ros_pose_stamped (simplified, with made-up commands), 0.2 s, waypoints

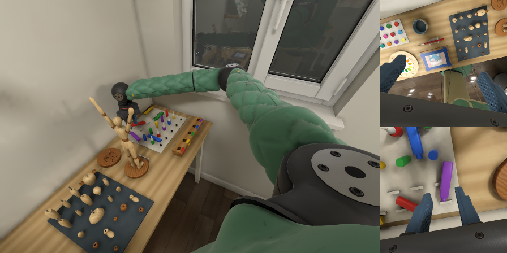R 837 -181 901, -1 0 -100, -49 87 0, 35. L 563 310 1410, 0 0 -100, 0 -100 0, 110. Base. Head -37 43. Camera 130 -47 1510, 58 -43 -69, -60 -80 1
right_pose: {position: {x: 0.8367, y: -0.1808, z: 0.9005}, orientation: {x: 0.251, y: -0.968, z: 0.000, w: 0.003}}
right_gripper: {position: 0.0354}
left_pose: {position: {x: 0.5627, y: 0.3103, z: 1.4104}, orientation: {x: 1.000, y: 0.000, z: -0.001, w: 0.000}}
left_gripper: {position: 0.1100}
base: {forward: 0.0000, left: 0.0000, turn_left: 0.000}
head: {pan: -0.640, tilt: 0.759}

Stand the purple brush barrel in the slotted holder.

right_pose: {position: {x: 0.8374, y: -0.1800, z: 0.8974}, orientation: {x: 0.241, y: -0.971, z: 0.000, w: 0.003}}
left_pose: {position: {x: 0.5626, y: 0.3103, z: 1.4104}, orientation: {x: 1.000, y: 0.000, z: -0.001, w: 0.000}}
